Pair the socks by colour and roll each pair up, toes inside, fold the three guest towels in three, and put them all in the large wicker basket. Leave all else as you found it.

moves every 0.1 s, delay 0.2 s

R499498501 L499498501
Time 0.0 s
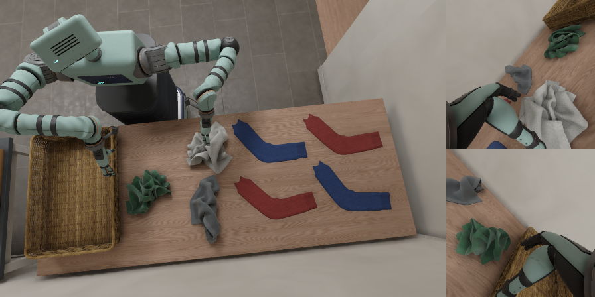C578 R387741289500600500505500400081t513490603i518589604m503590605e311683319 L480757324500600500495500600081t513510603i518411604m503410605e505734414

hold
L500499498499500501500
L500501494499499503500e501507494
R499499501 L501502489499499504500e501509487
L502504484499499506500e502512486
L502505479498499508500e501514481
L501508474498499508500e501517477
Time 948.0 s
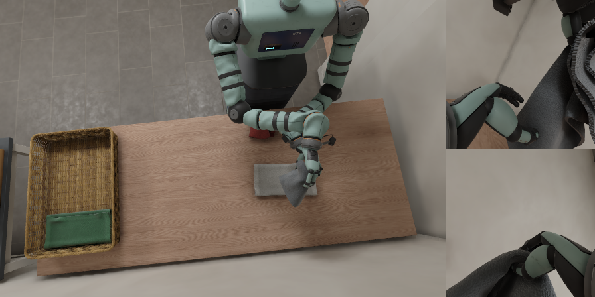C578 R569703267485567427486426435005t512532603i517549605m504550604e515724337 L582738276486519403407530520052t513493604i518429605m503429605e620753371

L498500492t500496500e496496494
L497499493t500492500i500505500m500503500e495496495
L497498495t500499500i500501500m500501500e495496496
L498498497t500494500i500505500m500503500e497497497
L499498499t501489498i500508499m500505499e498498498
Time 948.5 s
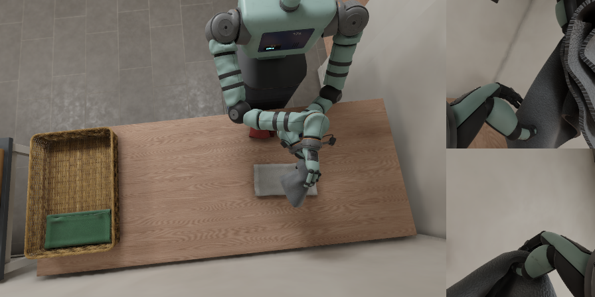C578 R569703267485567427486426435005t512532603i517549605m504550604e515724337 L581739271486519403407530520041t513486604i518433605m503432605e617751368

Lt501490499
hold
Lt500499500i500502500m500503500
Lt499501501i500500501
Lt499502501
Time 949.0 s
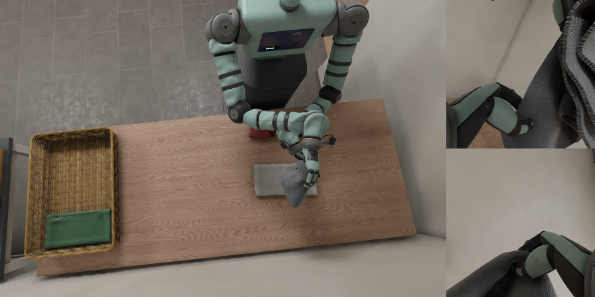C578 R569704267485567427486426435005t512532603i517549605m504550604e515724337 L580739271486519403407530520026t513477603i518441604m504437604e617751368

hold
Lm500501501
hold
hold
Li500501500m500501500
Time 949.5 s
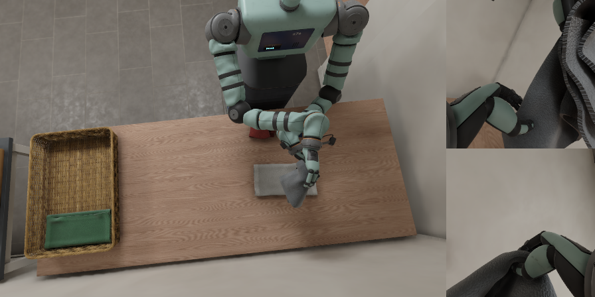C578 R569703267485567427486426435005t512532603i517549605m504550604e515724337 L580739271486519403407530520027t513479604i518441605m504439605e617751368

hold
Lt500501500
Lt500503500i500497500m500498500
Lt500506500i500494500m500496500
Lt500507500i500494500m500495500
hold
Li500498500
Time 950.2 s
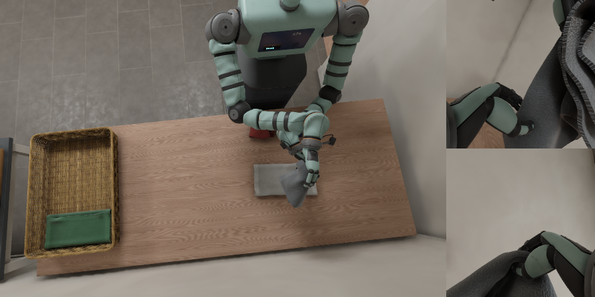C578 R569703267485567427486426435005t512532603i517549605m504550604e515724337 L580739271486519403407530520033t513483604i518438605m504437605e617751368

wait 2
Lt500497500i500502500m500501500
Lt501490499i500506499m500503499
Lt501484498i500510499m500505499
Lt501484497i500510498m500506499
Lt501487497i500509498m500506499
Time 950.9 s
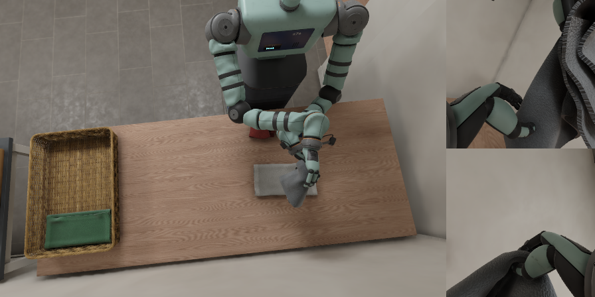C578 R569703267485567427486426435005t512532603i517549605m504550604e515724337 L580739271486519403407530520028t513479604i518440605m504437605e617751368

L499499500t500494499i500505499m500505500
Lt500495499i500504499m500505499
Lt500498500i500502500m500503500
Li500503500m500503500
Lt500496499i500504500m500503500
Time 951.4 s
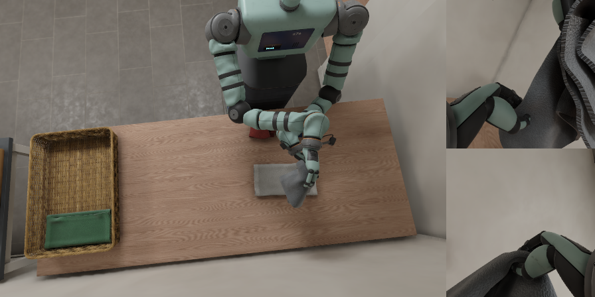C578 R569703267485567427486426435005t512532603i517549605m504550604e515724337 L580739270486519403407530520011t514469602i518447603m504444604e617751368

Lt500494498i500506499
Lt501492497i499507498m500504499
L500498501t501491497i499507498
hold
Lm500503499
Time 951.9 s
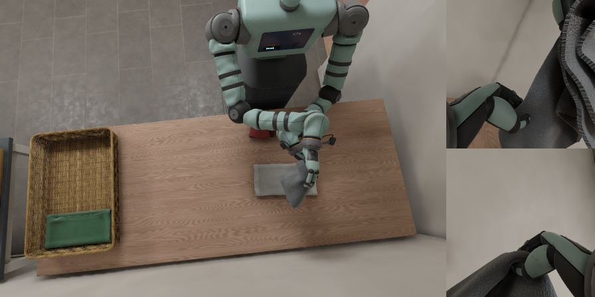C578 R569703267485567427486426435005t512532603i517549605m504550604e515724337 L580739270486519403407530520008t514469602i517449604m504447604e617751368

Lt501491497i500507498
hold
L500499500
hold
Lt501490497m500503500
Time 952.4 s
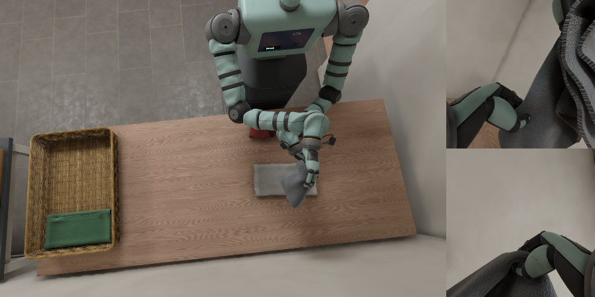C578 R569703267485567427486426435005t512532603i517549605m504550604e515724337 L580739270486519403407530520007t514468602i517449604m503448604e617751367

hold
Li500508498
Lm500504499
Lt501489496i500509497
Lm500505498
Li499509497
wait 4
R498499501500498500500 L501498501501502497500
R496499501500497500500 L502497502501503494500
R494500502500495500500 L502496502501504492500
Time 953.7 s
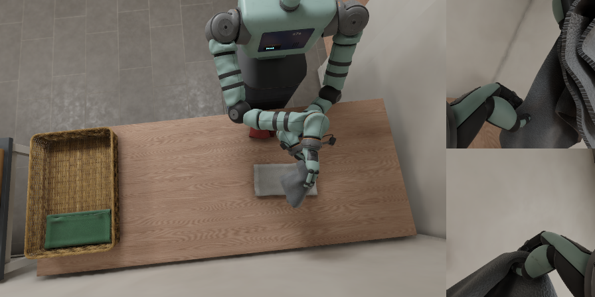C578 R569703267486567427487426435005t512532603i517549605m504550604e514724337 L580739270485520403407531520006t514468603i517449605m503449604e618751367

R492501502500494500500 L503496502502505490500
R491501502500494500500 L504495502503506489500e516499501
R492501503500494500500 L504495503503506489500e514500503
R492501503501493500500 L504494503502506489500e515498501
R492501504501493500500 L503493503502506489500e518495498
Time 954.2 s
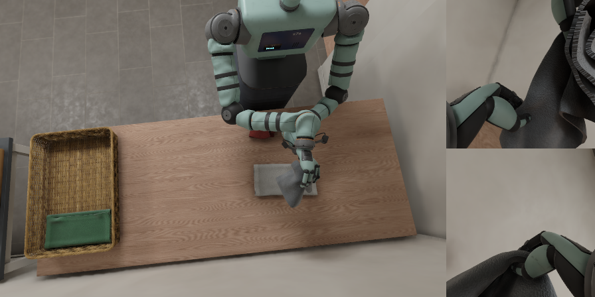C578 R566705267493567426494426433005t512532603i517549605m504550604e506726337 L582738271481527406416546530006t514468603i517450605m503449604e626750368

R493501504500494500500 L503493504503506489500e519493497
R493501503500494500500 L503493504503506489500e519491497
R492502504501493500500 L503492504502506489500e519490496
R492502505501493500500 L503492504502506489500e518489496
R493502504500494500500 L503492504503506489500e518489496
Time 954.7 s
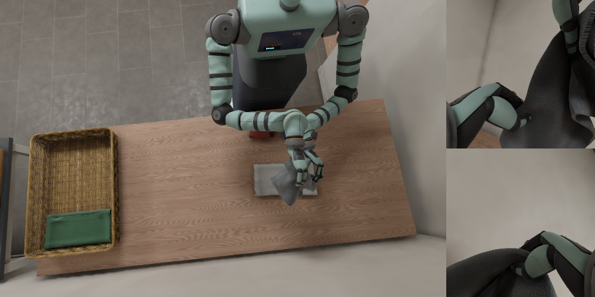C578 R562706268502568426502426432005t512532603i517549605m504550604e495727337 L584735272477536410432560542006t515469603i517450605m503450604e636747367

R493501504500494500500 L503492504503506489500e517487496
R494502505500494500500 L502492504502506489500e517487496
R494501505500494500500 L502491505502506489500e516485496
R494502505501495500500 L502491505503506489500e516485495
R494502506501495500500 L502489505503506489500e516484495
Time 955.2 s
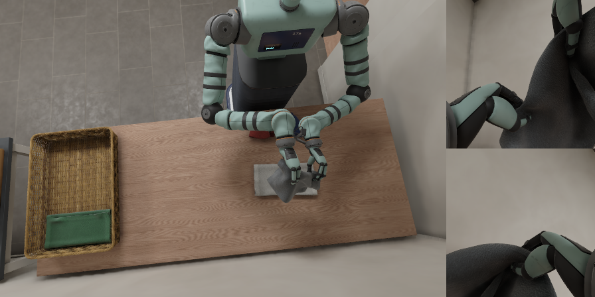C578 R559708270511568428511427433005t513532603i517549605m504550604e486728338 L585732274476546414451570552006t516469603i517450605m503450604e646740366

R494502507500495500500 L502489506503506489500e515483496
R494502508500496500500 L502488507502506489500e515481496
R494502508500496500500 L502488508502506489500i500509497e515480496
R494502508500495500500 L501487508503506489500
R494502509500495500500 L501485508503506489500
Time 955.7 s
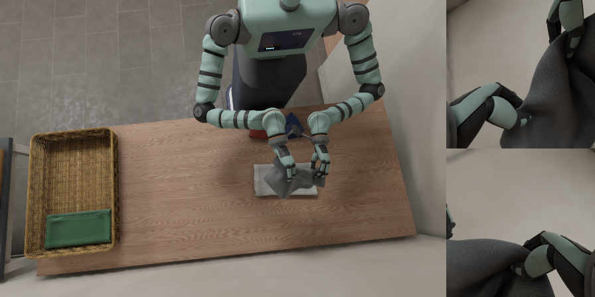C578 R556711273517569429517427433005t513532603i517549605m504550604e478729340 L586727277477555420473576560006t516469603i517450604m503451604e655731364

R494503509501496500500 L501486509503506489500
R495502509501496500500 L501485509502506489500
R495502510500495500500 L501485509502506489500
R495503510500495500500 L500484510503505489500
R495503510500496500500 L500484510503505489500e509473497
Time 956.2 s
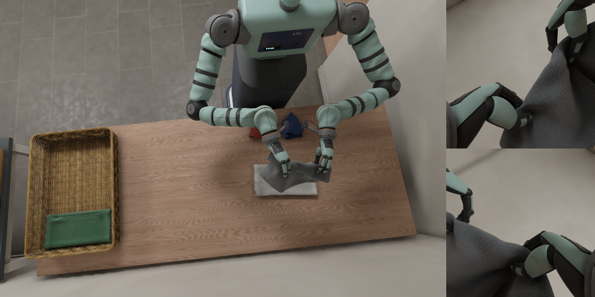C578 R553713278524569432523428435005t513532603i517549605m504550604e471729343 L587721282481564425497576565005t517469603i517450604m503451604e662719363

R495502509500497500500 L500487508502505491500
R497500507500497500500 L500490506502504494500t498487495
R499500503 L500494504501502497500
hold
R500499501
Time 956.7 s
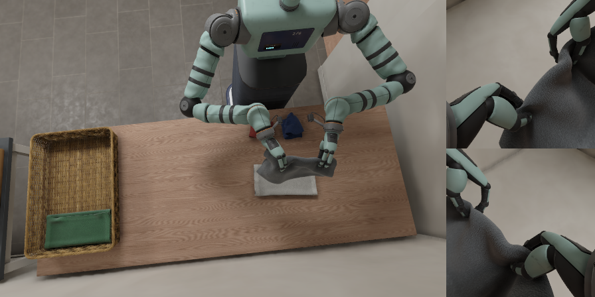C578 R551714282528569434527428436005t514532603i517549605m504550604e466729345 L587715286486569430514572568005t517469603i517451604m503451604e665709362

hold
hold
hold
hold
hold
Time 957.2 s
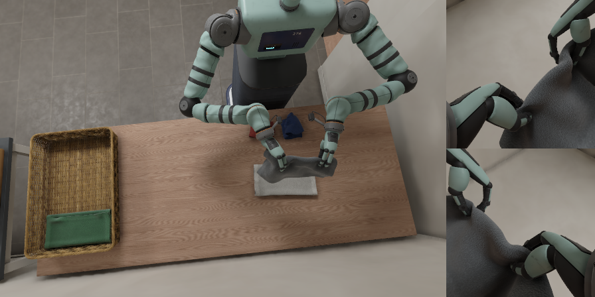C578 R551715282528569434527428436005t514532603i517549605m504550604e466729346 L587715286486570430514572568005t517469603i517451604m503451604e666709362

hold
hold
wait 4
R500499501500499501500 L500499501
R500501501501497501500 L501501501501499500500
R500503501501495500500 L502503501501498499500
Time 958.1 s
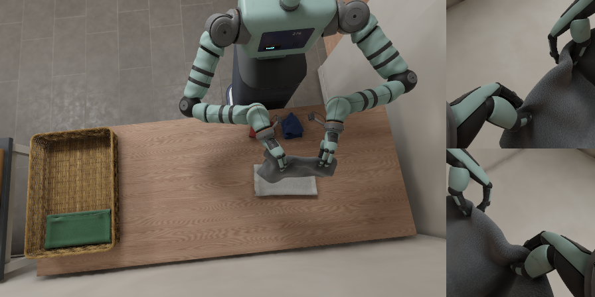C578 R551715282528569434527428436005t514532603i517549605m504550604e466729345 L587715286486570429514572568005t517469603i517451604m503451604e666709362

R500504501501493500500 L503504501501498499500
R499505501501493501500 L503505502501498500500
R500505501502493501500 L503505502502498500500
R500505501502493501500 L503504501502498500500
R500505501501493501500 L503504501501498500500
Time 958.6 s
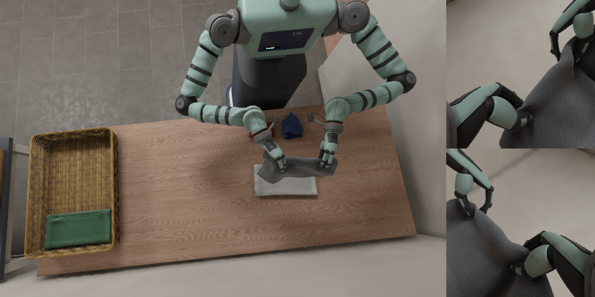C578 R551718282534571439535430438005t514532603i517549605m504550604e461726346 L589718286489571431512570570005t517469603i517451604m503451604e665711362

R500505501501493501500 L503505502501498500500
R501504501501492500500 L503505502501498499500
R501504501501492501500 L503504501502498499500
R500504501502493501500 L503504501
R500503501501495500500 L503503501501499500500
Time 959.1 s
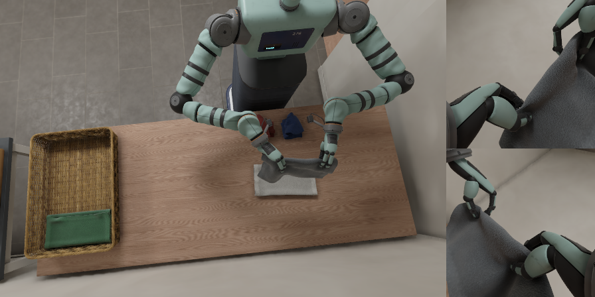C578 R552721282541573446545432442005t514532604i517549605m504549604e457722347 L591721286492573432510568572005t517469603i517451604m503451604e665713363

R500502501500496500500 L502502501501499500500
L501500502
hold
hold
hold
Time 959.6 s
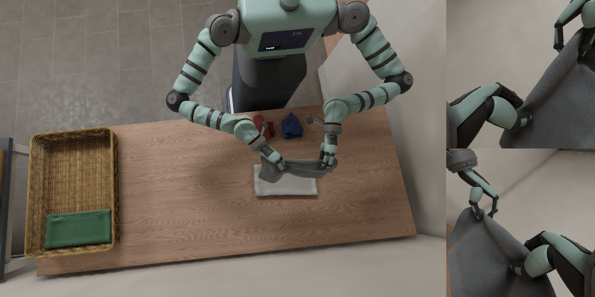C578 R552723282545574450549433445005t515532604i517549605m504549604e455720347 L592723286493574434508567574005t517469603i517451604m503451604e665713363

hold
hold
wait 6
B500498500
B500494500
B500489500
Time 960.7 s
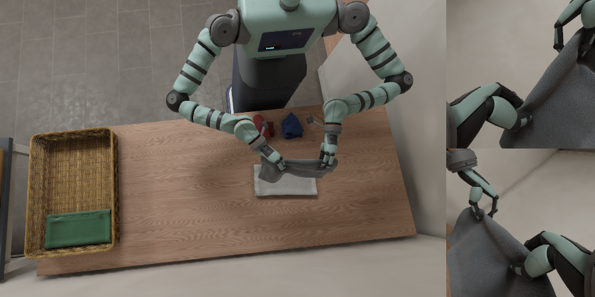C578 R552723282545574450549433445005t515532604i517549605m504549604e455720347 L592723286493574434508567574005t517469603i517451604m503451604e665713363

R497499501500500500500 B500483500
B500478500
B500474500
B500470500
B500465500
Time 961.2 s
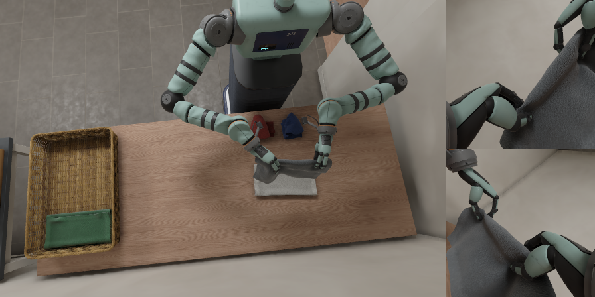C578 R544723281544574450550433445005t515532604i517549605m504549604e445719346 L584723285493574434508567574005t517469603i517451604m503451604e655713362

B500461500
B500457500
B500453500
B500449500
B500446500
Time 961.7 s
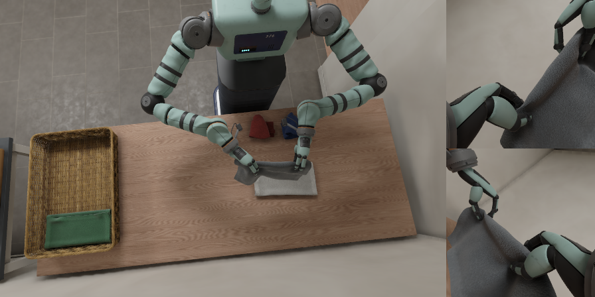C578 R523723279544574450550433445005t515532604i517549605m504549604e422720344 L563723283493574434508567574005t517469603i517451604m503451604e633713360

B500443500
B500440500
B500437500
B500435500
B500433500
